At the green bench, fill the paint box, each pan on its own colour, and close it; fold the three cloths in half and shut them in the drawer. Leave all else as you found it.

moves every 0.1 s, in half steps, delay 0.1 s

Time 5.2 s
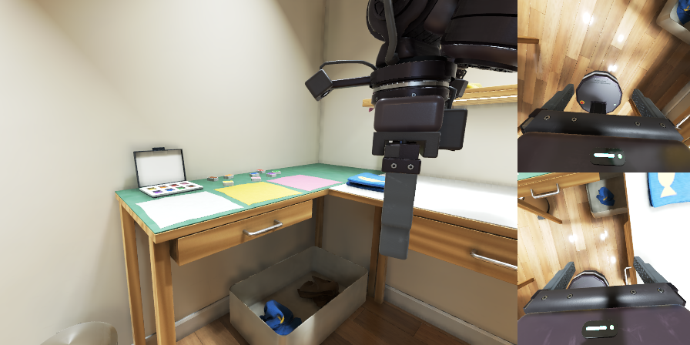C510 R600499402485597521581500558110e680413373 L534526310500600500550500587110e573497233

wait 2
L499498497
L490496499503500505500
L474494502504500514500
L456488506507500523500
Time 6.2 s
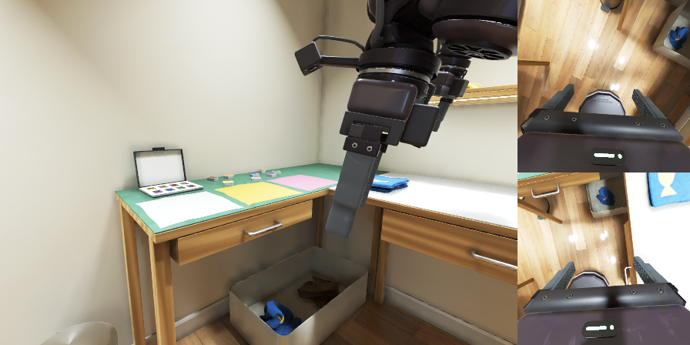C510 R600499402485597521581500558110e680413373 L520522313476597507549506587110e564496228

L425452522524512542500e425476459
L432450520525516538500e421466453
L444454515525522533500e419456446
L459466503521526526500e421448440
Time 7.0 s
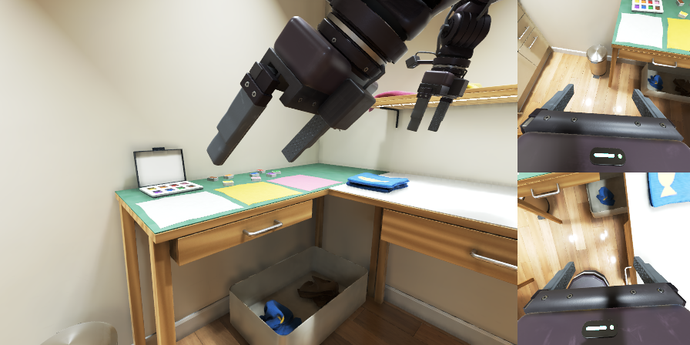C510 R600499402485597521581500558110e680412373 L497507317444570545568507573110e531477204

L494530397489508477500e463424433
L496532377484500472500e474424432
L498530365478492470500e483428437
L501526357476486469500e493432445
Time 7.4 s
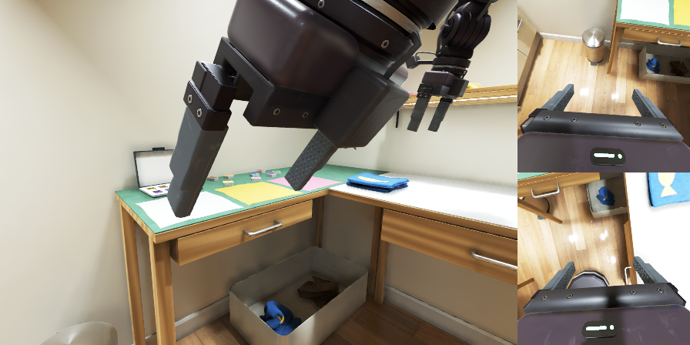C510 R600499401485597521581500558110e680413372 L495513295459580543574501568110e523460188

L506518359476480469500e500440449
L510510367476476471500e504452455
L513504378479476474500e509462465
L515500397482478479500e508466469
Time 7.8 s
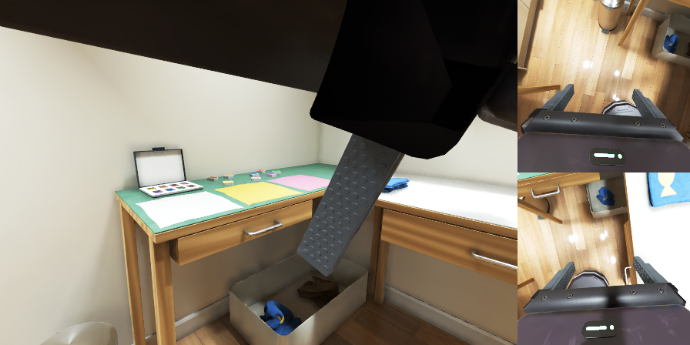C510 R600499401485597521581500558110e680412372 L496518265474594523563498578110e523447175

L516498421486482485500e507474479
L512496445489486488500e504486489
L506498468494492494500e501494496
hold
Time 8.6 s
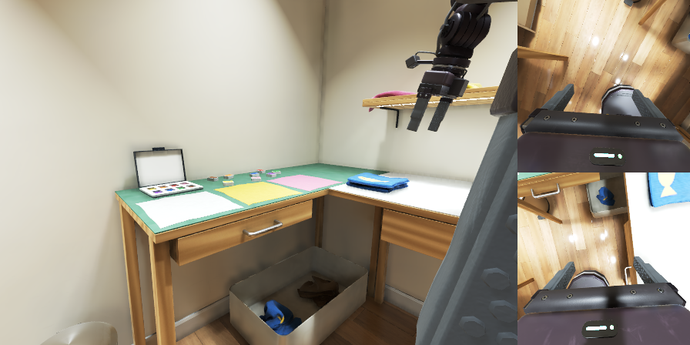C510 R600499401485597521581500558110e680413373 L499517246485598509550500587110e526440169

B502499500
B507497500
B512495501
B516493502
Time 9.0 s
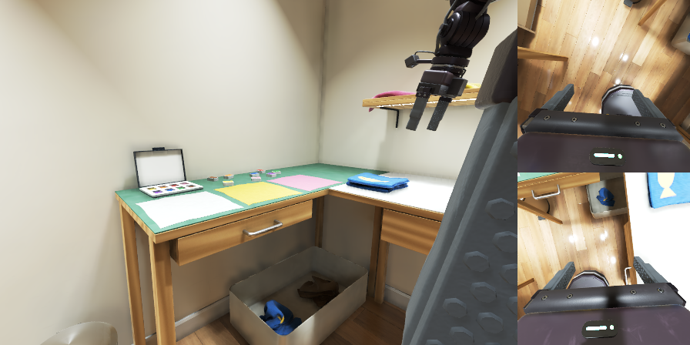C510 R599499403485597521581500558110e679413374 L498517247484598509550500587110e525440170

B521491502
B526490501
B530488502
B533486503
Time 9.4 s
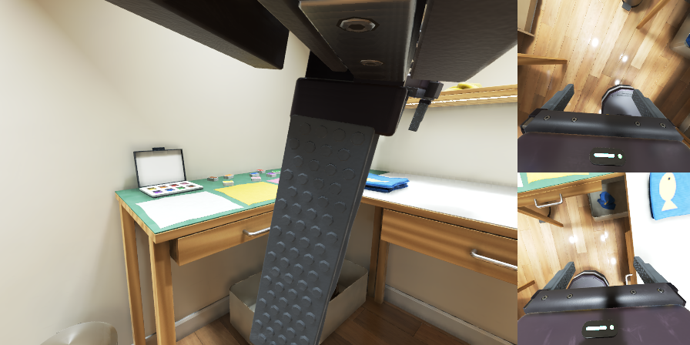C510 R591499411485597521581500558110e673413382 L491517255485598509549500587110e519440177

B537484503
B540483503
B543482503
B546481503
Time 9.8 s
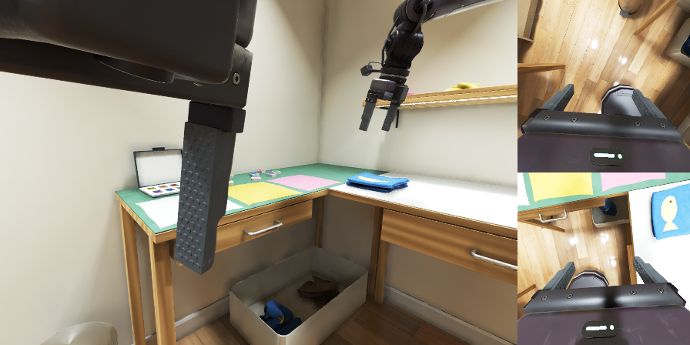C510 R578499426485597521581500559110e661413396 L480517268484598508548500588110e509440190

B549480503
B551479504
B553478504
B554478504
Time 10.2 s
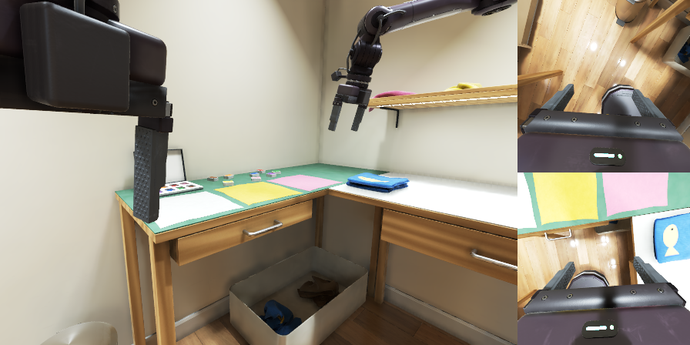C510 R562499444484597521580500560110e645413415 L465517286484598508547500588110e495440207

B555478504
B555477504
B555477504
B555477504
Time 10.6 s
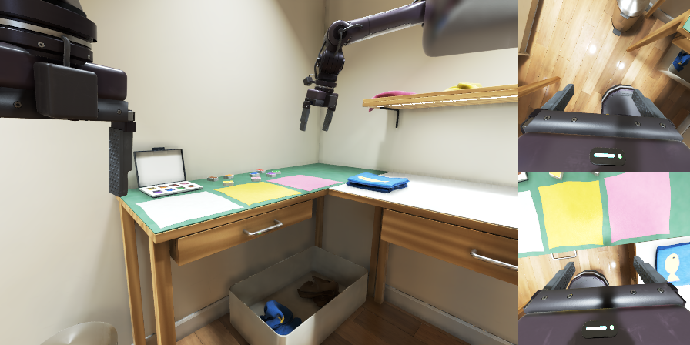C510 R543499464484597520579500561110e627413436 L448517305484598508546500589110e480440226

B554478504
B553478504
B551479504
B549480503
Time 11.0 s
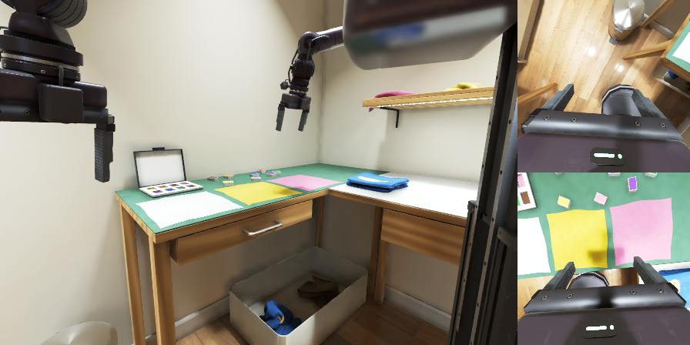C510 R524499484484597520578500562110e608413456 L432517323484598508545500589110e464440245

B547481503
B545481503
B541483503
B538485503
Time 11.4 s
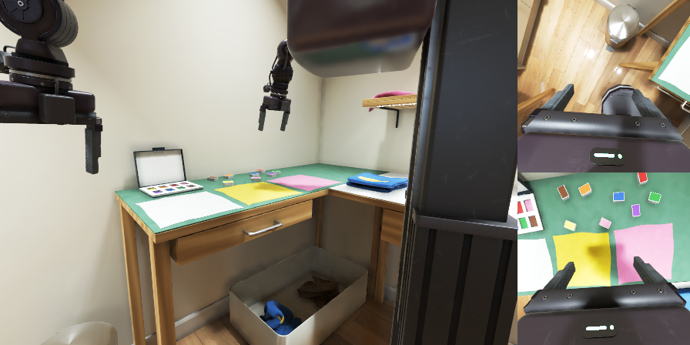C510 R508499500484597520578500563110e592413474 L417517338484598508544500590110e450440261

B534486503
B530487502
B526489502
B522491502
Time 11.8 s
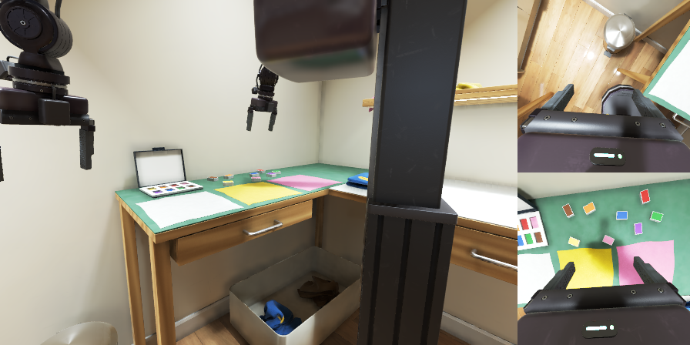C510 R497499512484597520577500563110e580412487 L407517349484598507544500590110e440440273

B517493501
B513495500
B508497500
hold
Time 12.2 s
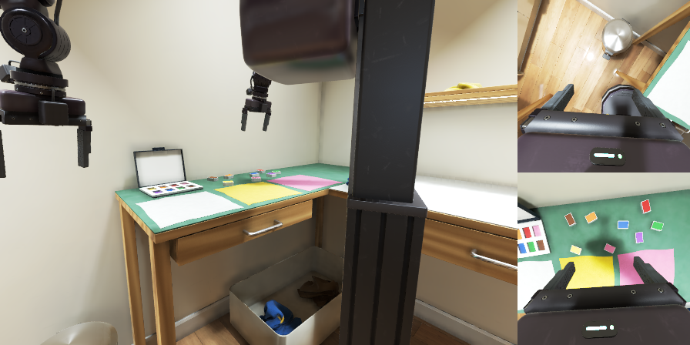C510 R491499517484597520577500564110e574412493 L402517355484598507543500590110e434440279

hold
hold
hold
hold
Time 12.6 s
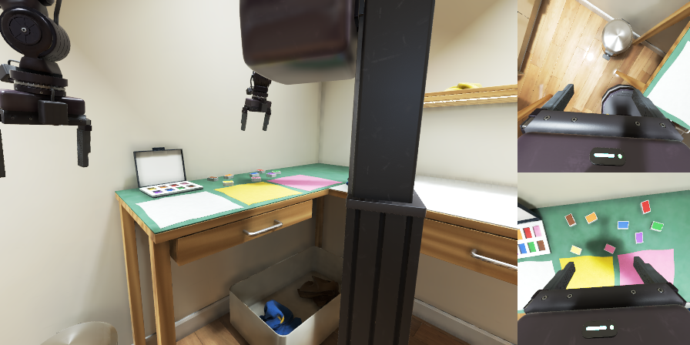C510 R491499517483597520577500564110e574412494 L402517354484598508543500590110e434440280

hold
hold
hold
hold
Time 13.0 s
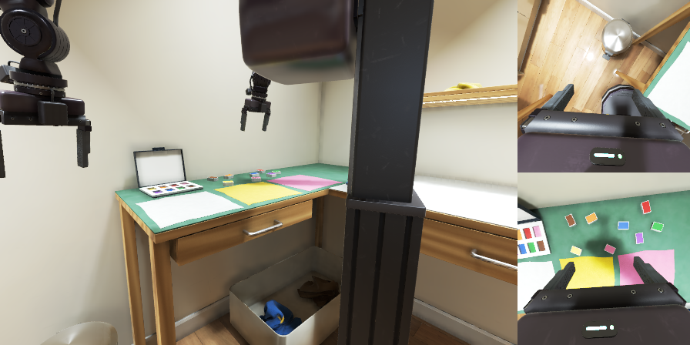C510 R491499517484597520577500564110e573413494 L402517355484598507543500590110e434440280

hold
hold
R501506498e497514503 L501506498e498508504
R501520498e497528503 L501520498e498522504
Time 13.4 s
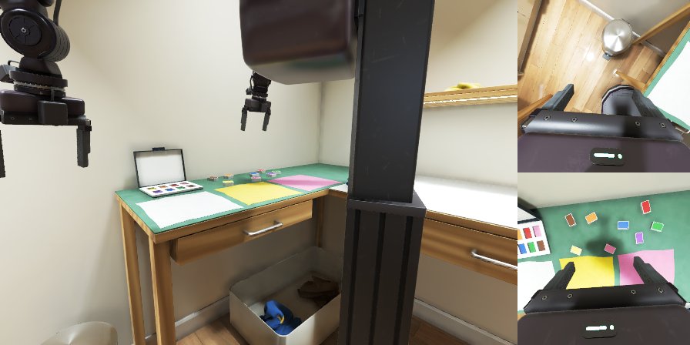C510 R491499517483597520577500564110e573413494 L402517355484598508543500590110e434440280

R503534499e497540503 L501536498e498536504
R503546499e497544503 L503548499e498542504
R503546499e497544503 L503546499e498542504
R503540499e497544503 L501540498e499540502
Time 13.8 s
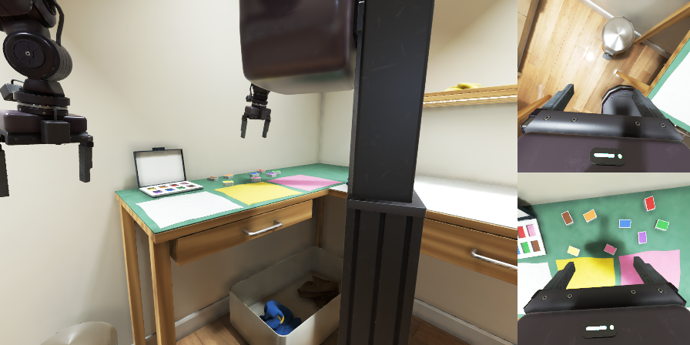C510 R491508517484597520577500564110e573419494 L402526355484598507543500590110e434447280

R501530498e497540501 L501532498e499536502
R502532496e497540501 L501534498e497538501
R503538497e497546501 L501538498e497542503
R501542498e497550503 L501542498e498544504
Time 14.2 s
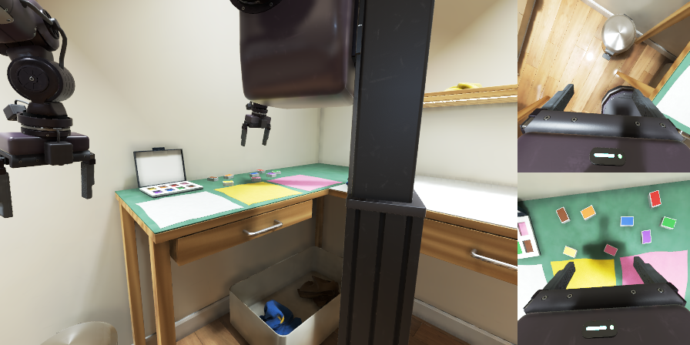C510 R491517517484597520577500564110e573428494 L402535355484598508543500590110e434455280

R501536498e497546503 L501536498e499540502
R503528499e499540502 L503528499e497536501
R503514499e500530500 L503514499e497526501
hold
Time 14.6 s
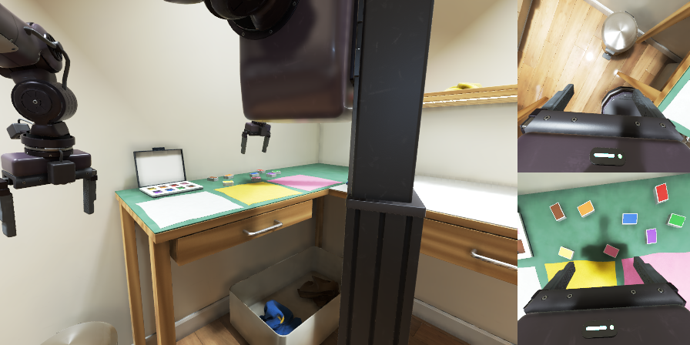C510 R491524517484597520577500564110e573437494 L402542355484598507543500590110e434464280

hold
hold
hold
hold
E510506
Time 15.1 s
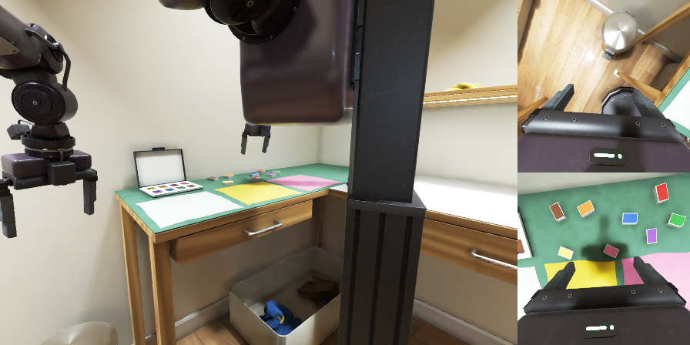C510 R491524517483597520577500564110e573438494 L402542355484598508543500590110e434465280

E527516
E541525
E539523
hold
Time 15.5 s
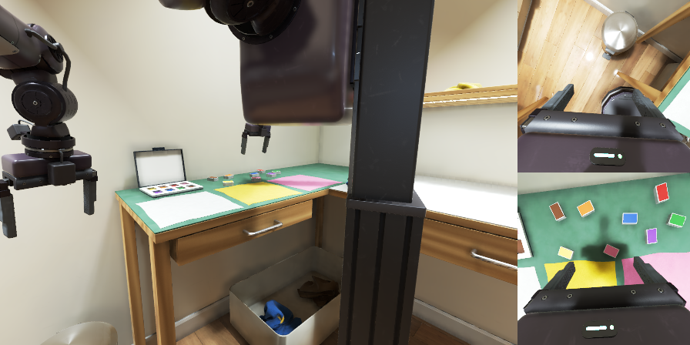C510 R491524517483597520577500564110e573438494 L402542355484598508543500590110e433465280

hold
hold
hold
hold
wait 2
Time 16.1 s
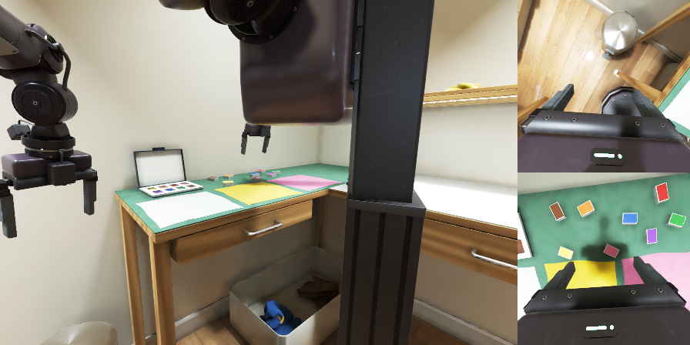C510 R491524517483597520577500564110e573438494 L402542355484598508543500590110e433465280

R503500499500496500460
R503504499500490500460
R503506502500486500460
R502508504499482497460
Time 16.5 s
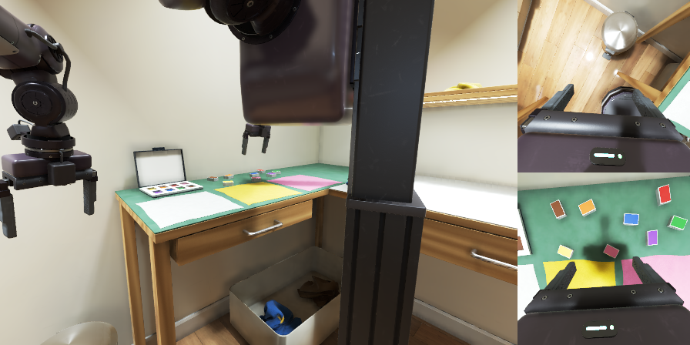C510 R491525518483597519574500568099e574437494 L402542355484598508543500590110e433465280

R504512505499476497470
R503514507499472497500
R503514507501470498500
R504516505500468500500
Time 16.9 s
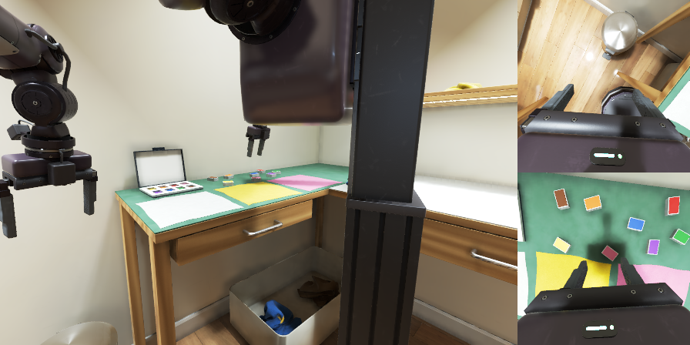C510 R491528519482597515560499580062e573437494 L402542355484598508543500590110e433465280

R506516506499468497500
R505514508499468497500
R503516507499468497500
R504516505499468497500
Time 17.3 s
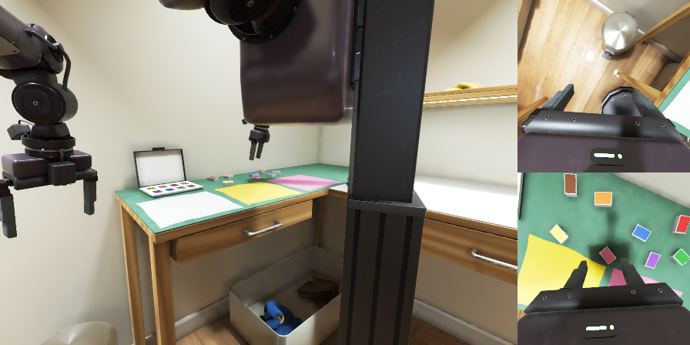C510 R492532521480598509538499593062e573437494 L402542355484598508543500590110e433465280

R504516505499468497500
R503514507499468497500
R504516505499468497500
R506516506499468497500
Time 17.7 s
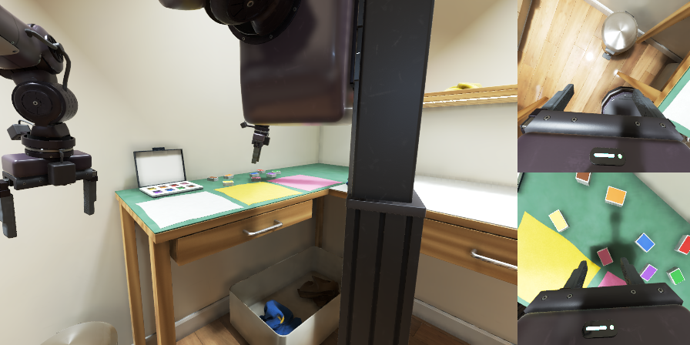C510 R492536523481598504513499599062e571440496 L402542355484598508543500590110e433465280

R506514506498470499500
R504514505498472499500
R504512505501476498500
R505510503501480498500
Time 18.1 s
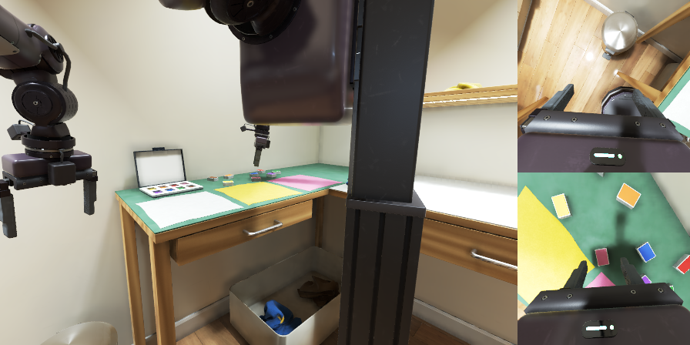C510 R493539525482598498490500600062e570444497 L402542355484598508543500590110e433465280

R503506502501484498500
R502504501500488500500
hold
hold
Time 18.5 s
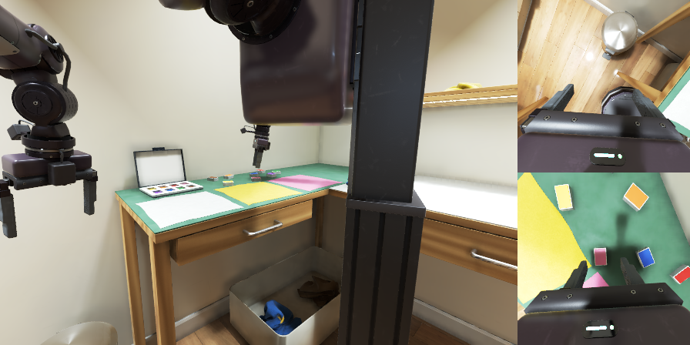C510 R494541525483598496479500598062e569447498 L402542355484598508543500590110e433465280

hold
R503504495501500498486
R502512494
R503518492500502500500
R503524492500504500500
